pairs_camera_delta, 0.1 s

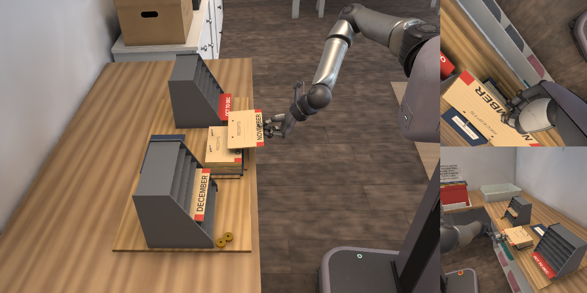R 130 -62 1159, -99 9 14, 16 76 63, 0, tips 12 33 104, 20 44 105, 4 45 104, -8 36 47. Base. Camera 1561, -6 -77 -64

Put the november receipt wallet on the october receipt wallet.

position x=-2 y=+24 z=-22 rotation rx=-0.1 ry=+0.0 rz=-0.1 grip=+1 thumb thumb_x=+4 thumb_y=+22 thumb_z=-10 index index_x=-2 index_y=-10 index_z=-4 middle middle_x=+0 middle_y=-8 middle_z=-5 ring ring_x=+0 ring_y=+0 ring_z=+0 | base forward=+0 left=+0 turn_left=+0.0
